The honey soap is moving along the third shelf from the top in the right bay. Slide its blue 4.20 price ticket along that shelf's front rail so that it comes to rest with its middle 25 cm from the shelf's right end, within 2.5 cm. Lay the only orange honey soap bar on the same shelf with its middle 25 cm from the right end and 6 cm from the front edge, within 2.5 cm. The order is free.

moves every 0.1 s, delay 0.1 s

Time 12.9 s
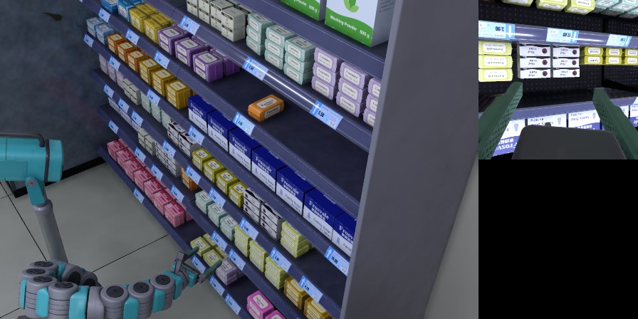C539 R473844546551528581417491555080e379811476

hold
R500498500
R500492500e500492500
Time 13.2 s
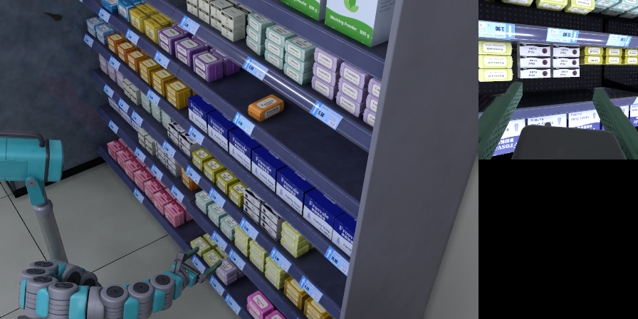C539 R473843546551528581417491555080e379811476

R500484500e500483500
R500477500e500478500
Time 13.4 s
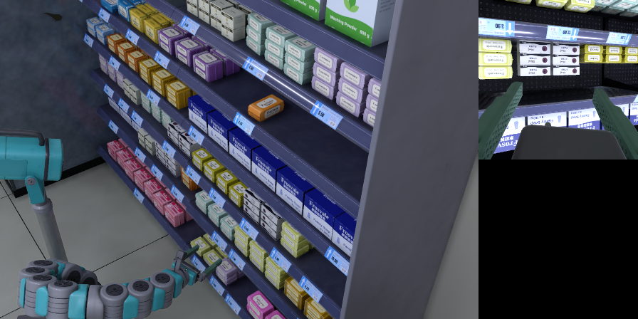C539 R473840546551528581417491555080e379807476

R500473500e499476502
R500477500e500478501
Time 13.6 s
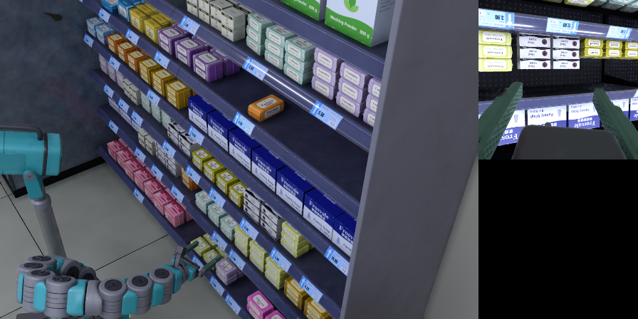C539 R473834546551528581417491555080e378802477

R500480500e500480500
R501480500e500481499
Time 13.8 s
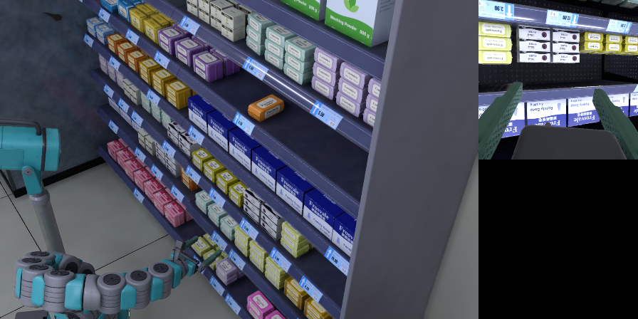C539 R473829546551528581417491555080e378798477

R501480500e500480499
R500479499e500479500
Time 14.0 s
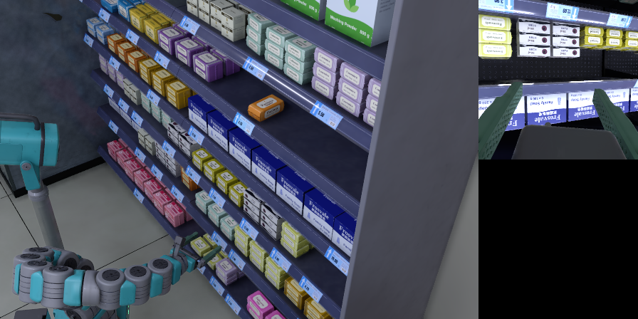C539 R473825546551528581417491555080e379793477

R500480499e500481500
R500486500e501485498
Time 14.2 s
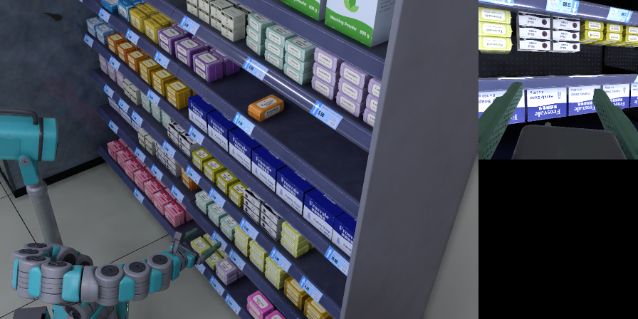C539 R473820546551528581417491555080e378789477

Re502491498
hold
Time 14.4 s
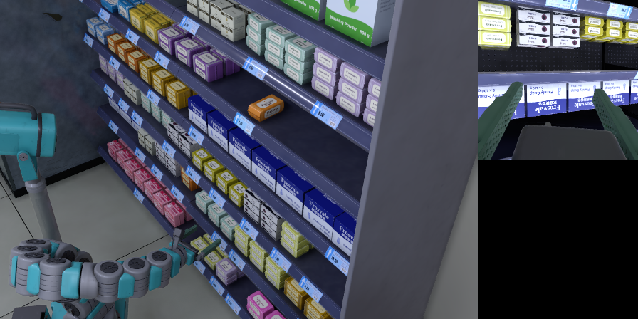C539 R473819546551528581417491555080e379786476

hold
hold
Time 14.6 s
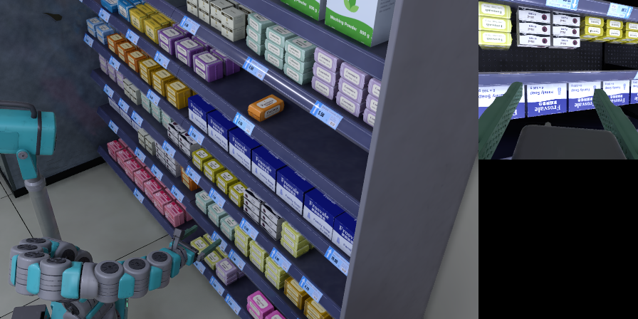C539 R473819546551528581417491555080e379787476

hold
R501495505498500498468
R503491510496499496500
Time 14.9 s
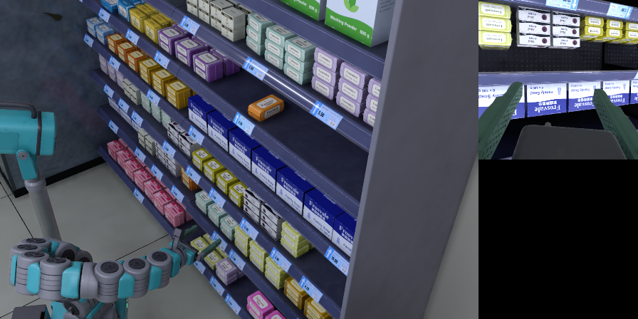C539 R473818547551528581417492555080e379786477

R504486515494499493500
R506481520492499490500
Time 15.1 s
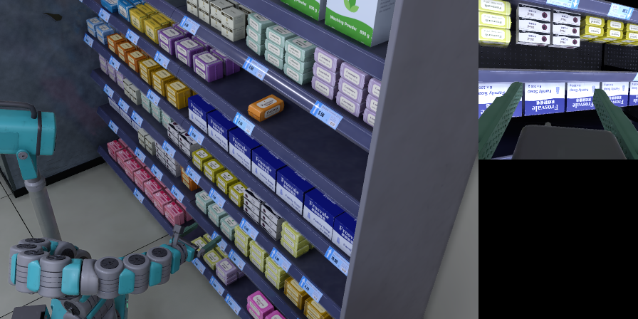C539 R473817549551530580416497555077e379783479

R507477525490498488500
R507475527489497487500
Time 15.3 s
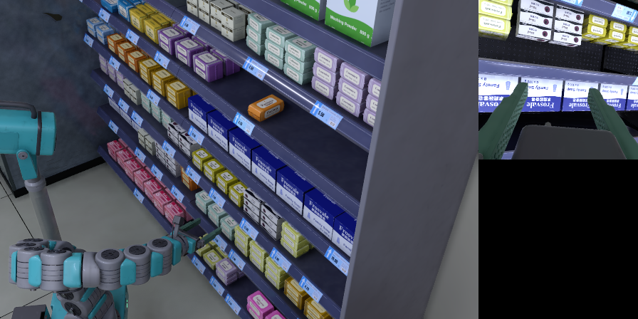C539 R475811556553532579416511553054e381779483

R507474528489497486500
R507475528489498486500
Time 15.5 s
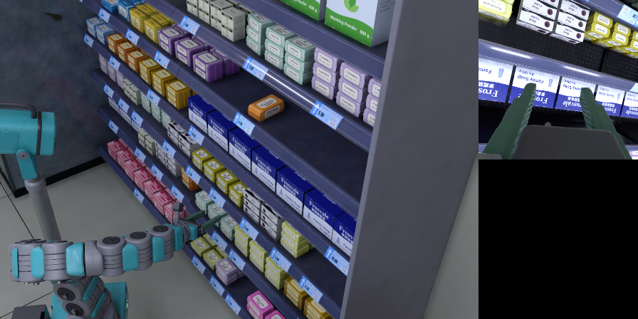C539 R476806560554533577416520550048e382775487

R507475528489497487500
R507474528488497487500
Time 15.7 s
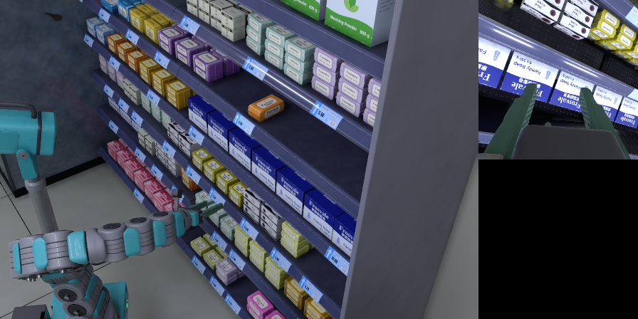C539 R478801567556535575417533546048e383770492

R508475528488497487500
R508475528488497487500
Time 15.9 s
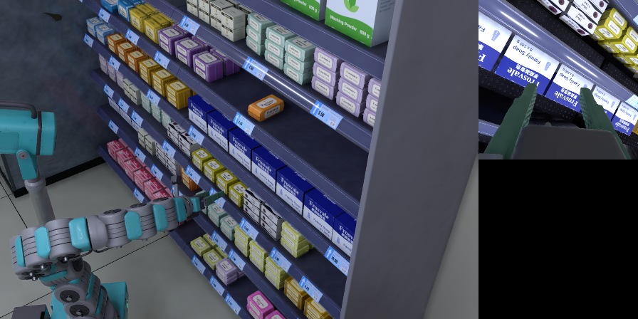C539 R479795573557537573420545540048e384765499

R508474527488497488500
R507475528488496488500
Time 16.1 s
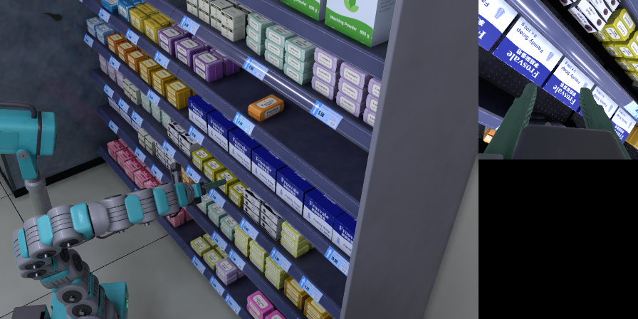C539 R481788581559539571425558531048e385760506

R508475528488496488500
R508475527488496488500
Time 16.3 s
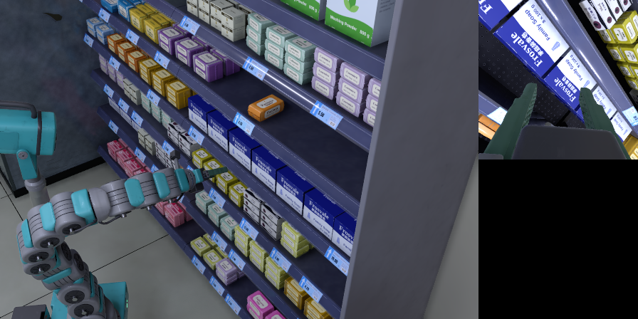C539 R483784586560540569428565524048e386757513

R508474527488495488500
R508475527488495489500
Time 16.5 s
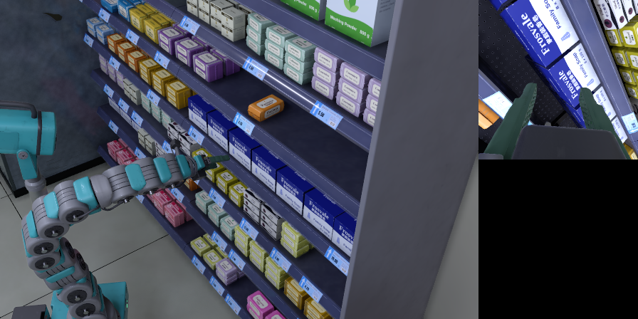C539 R484778592561542567434573515048e387754520

R509475528487495489500
R508475528487495489500
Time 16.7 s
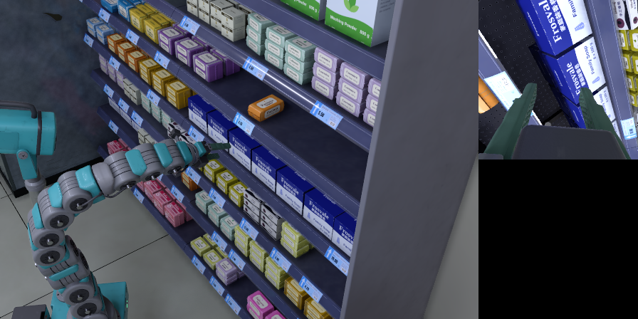C539 R486771600562544565441581502048e389752528

R508474527487495489500
R508475526488494490500
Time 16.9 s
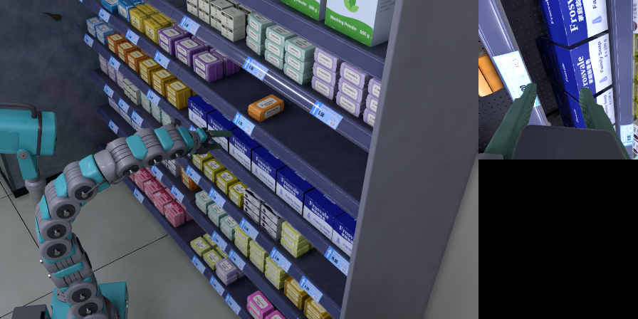C539 R487767605563545563446584494048e391750535

R507477524489494491500
R507481520490495492500
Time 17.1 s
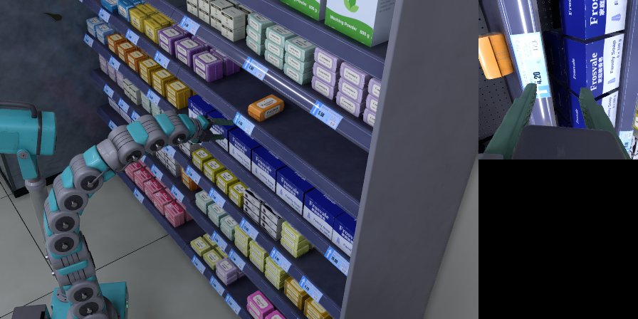C539 R489761611564547561453586483048e395749541

R505484514493497494500
R503490509495498496500
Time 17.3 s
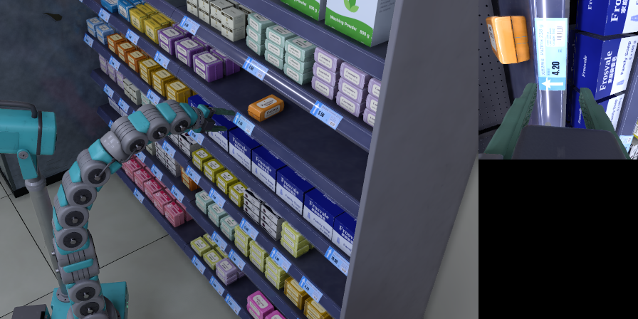C539 R490757616564548560458587475048e398749546

R502495504
hold
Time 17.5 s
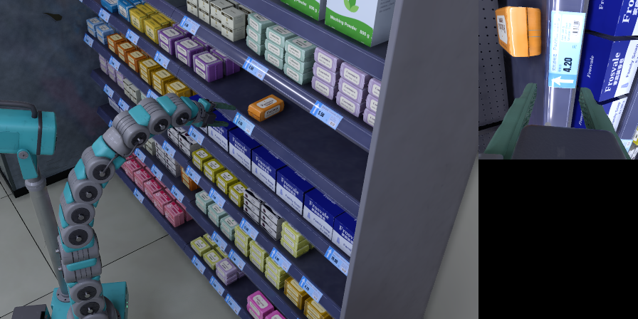C539 R491756618565549559460587471048e399749547

hold
hold
